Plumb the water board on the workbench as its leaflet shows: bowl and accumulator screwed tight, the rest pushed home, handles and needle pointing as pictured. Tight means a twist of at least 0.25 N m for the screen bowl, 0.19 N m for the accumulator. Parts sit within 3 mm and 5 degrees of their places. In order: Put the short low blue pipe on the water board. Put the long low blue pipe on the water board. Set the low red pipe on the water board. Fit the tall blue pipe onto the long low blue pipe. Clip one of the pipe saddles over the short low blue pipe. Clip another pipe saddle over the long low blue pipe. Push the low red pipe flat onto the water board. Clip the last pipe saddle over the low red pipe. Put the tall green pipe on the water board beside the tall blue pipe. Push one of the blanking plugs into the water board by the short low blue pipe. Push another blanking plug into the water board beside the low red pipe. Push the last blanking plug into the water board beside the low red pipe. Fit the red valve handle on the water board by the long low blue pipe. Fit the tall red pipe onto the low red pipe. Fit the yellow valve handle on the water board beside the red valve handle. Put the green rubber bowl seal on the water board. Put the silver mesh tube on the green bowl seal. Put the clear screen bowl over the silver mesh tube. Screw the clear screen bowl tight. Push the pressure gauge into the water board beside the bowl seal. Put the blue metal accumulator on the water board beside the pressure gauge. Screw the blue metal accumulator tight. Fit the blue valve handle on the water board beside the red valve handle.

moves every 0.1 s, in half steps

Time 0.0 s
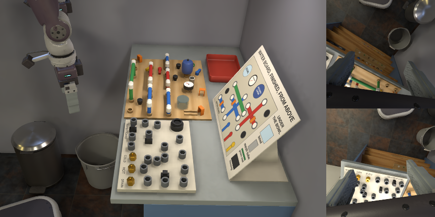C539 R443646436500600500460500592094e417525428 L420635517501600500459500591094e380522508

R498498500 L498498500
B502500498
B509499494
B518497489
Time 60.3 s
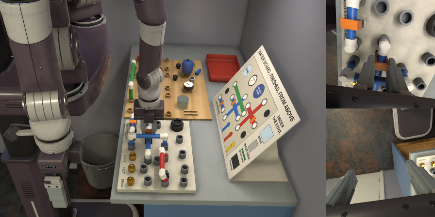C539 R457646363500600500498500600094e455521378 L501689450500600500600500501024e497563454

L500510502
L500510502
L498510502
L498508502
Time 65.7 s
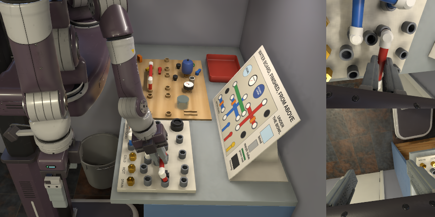C539 R457646363500600500498500600094e455521378 L512688418536593500593464502014e474576451

L502486502500500516500
L506490502502498526500
L508492502502498534500
L510494504500500536500
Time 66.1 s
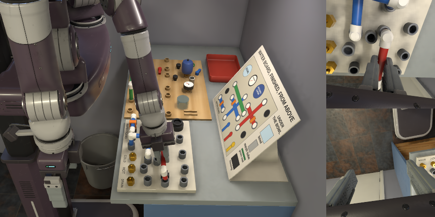C539 R457646363500600500498500600094e455521378 L513686418520598501598480502014e482571449

L508496502498500534500
L504498502500500526500
L502498502500500516500
L500498502498500508500
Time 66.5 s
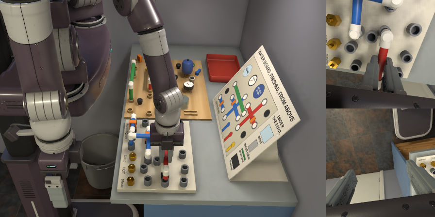C539 R457646363500600500498500600094e455521378 L515685418501600500600499502014e490571449

hold
hold
hold
L500500502
L498504502500502500500
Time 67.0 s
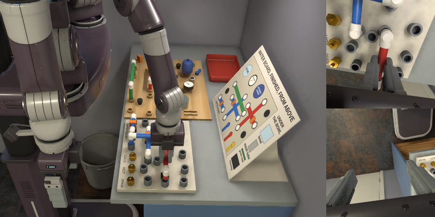C539 R457646363500600500498500600094e455521378 L515686418500600499600500502014e490571449

L498508502
L498510502
L500510502
L498510502
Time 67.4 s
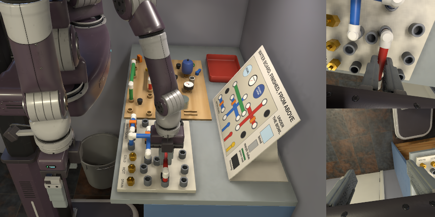C539 R457646363500600500498500600094e455521378 L515688418500600499600500501014e491573449

L498510502
L500510502
L500510502
L498510502
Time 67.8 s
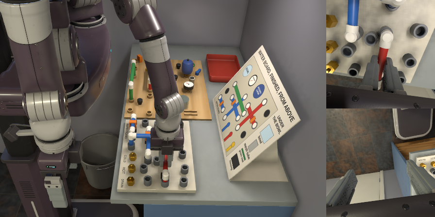C539 R457646363500600500498500600094e455521378 L515691418500600499600500501014e491575449

L498510502
L500508502
L500504502
hold
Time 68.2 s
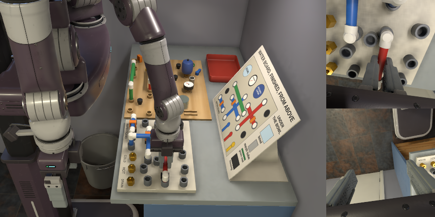C539 R457646363500600500498500600094e455521378 L515692418500600499600500501014e491577448

hold
L500498502
hold
hold
hold
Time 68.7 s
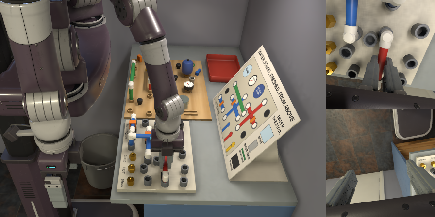C539 R457646363500600500498500600094e455521378 L515692418500600499600500501014e491577448

L498498502500500500531
hold
hold
hold
L500496502
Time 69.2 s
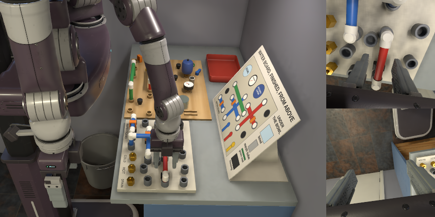C539 R457646363500600500498500600094e455521378 L515692418500600499600500501045e491577448

L500478502
L498456506
L494442532502490500500
L487440566502476500500
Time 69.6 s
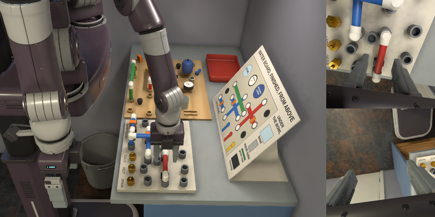C539 R457646363500600500498500600094e455521378 L515686419500600499600500502045e490569450

L483452598500464500500
L479468624500456500500
L474486636502452502500
L474496638502452502500
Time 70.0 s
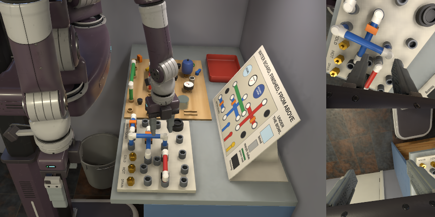C539 R457646363500600500498500600094e455521378 L510677444500600499594500534045e491556463

L474500636502452502500
L474502636502450500500
Re500500498 L474502636502450500500e507492586
Re500500496 L474502638502452502500e489498602
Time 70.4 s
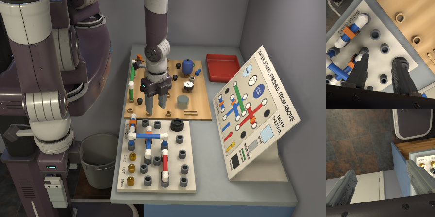C539 R457646363500600500498500600094e455521377 L505678473501600499576500565045e494552479

Re500500496 L474502636502452502500e473504610
L474502636502450500500
L474502636500450500500
L477502634500452502500
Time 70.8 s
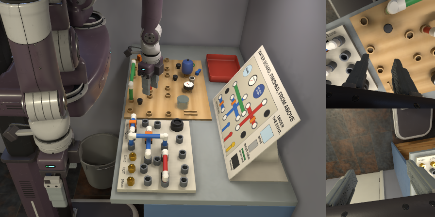C539 R457646363500600500498500600094e455521377 L500678502501600500548500588045e494552502

L481502632500452502500
L484500636502450500500
L482498636504450500500
L482498638504452500500
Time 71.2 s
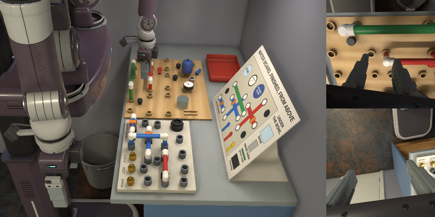C539 R457646363500600500498500600094e455521377 L495680526500600499519501598045e490553528

L482498638502452500500
L482498640502450502500
L484500640502450502500
L484502640502452500500
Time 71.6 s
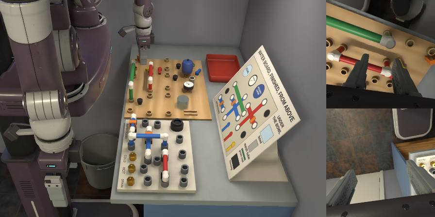C539 R457646363500600500498500600094e455521377 L490680558499600499479501598045e482554549

L481516634502454500500
L479532620502456500500
L483538598502464502500
L487534574504474502500
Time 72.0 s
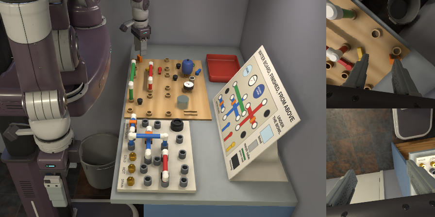C539 R457646363500600500498500600094e455520377 L486686583500600498450501586045e475563562

L491522548504484502500
L494512526502490500500
hold
hold
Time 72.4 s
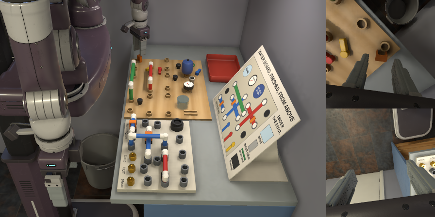C539 R457646363500600500498500600094e455520377 L485689590500600499443501582045e473568565

L500498500
hold
hold
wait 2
L500498496
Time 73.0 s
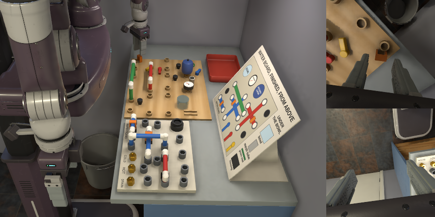C539 R457646363500600500498500600094e455520377 L485689590500600500443500582045e473568565

hold
hold
hold
L500508502500496500500
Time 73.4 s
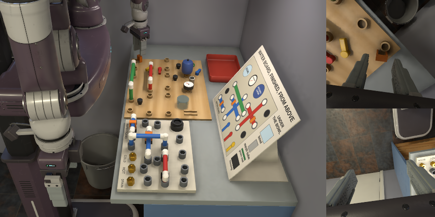C539 R457646363500600500498500600094e455520377 L485689590500600500443500582045e473568565

L500518504500494500500
L500526504
L500530502
L498528498
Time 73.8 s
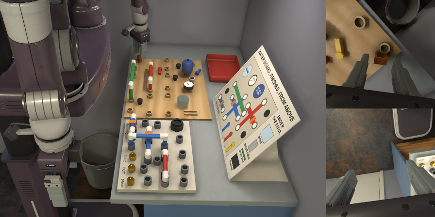C539 R457646363500600500498500600094e455520377 L485694591500600499441500580045e474573567

L498520498
L500510498
L500504498
L500500500
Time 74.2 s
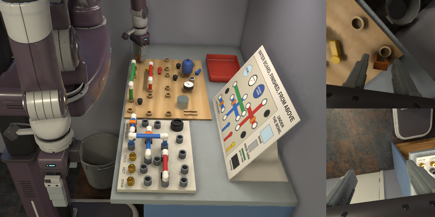C539 R457646363500600500498500600094e455520377 L485697590500600499441500580045e474576567

hold
hold
hold
L500498498502500500460
L500498498502500500460
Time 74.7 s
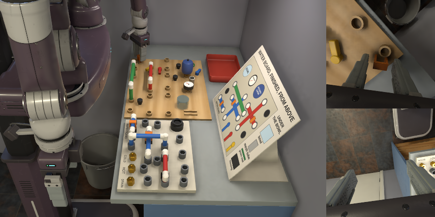C539 R457646363500600500498500600094e455520377 L485697591500600500440500580030e474576567

L500498498500500500460
L500500498498500500490
L500486500500500500490
L500462500500500500490
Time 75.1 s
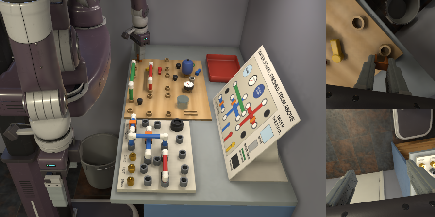C539 R457646363500600500498500600094e455521377 L485695591500600500440500580024e474575567

L502442482500498500500
L507432450500492500500
L513432418500488500500
L517436394498484500500
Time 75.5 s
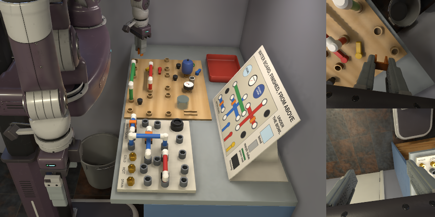C539 R457646363500600500498500600094e455521377 L487682579500600501435499576024e475561560

L517438382498482502500
L517440380498482502500
L519452378496482500500
L519472374496482500500
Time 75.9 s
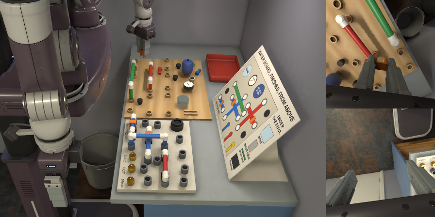C539 R457646363500600500498500600094e455520377 L491671553500600501426499567024e480547544

Re500500498 L519490370498482500500e521484410
Re500500496 L519498368498480500500e511498398
Re500500496 L519502366498480500500e505502396
L517502366498478500500e515502400
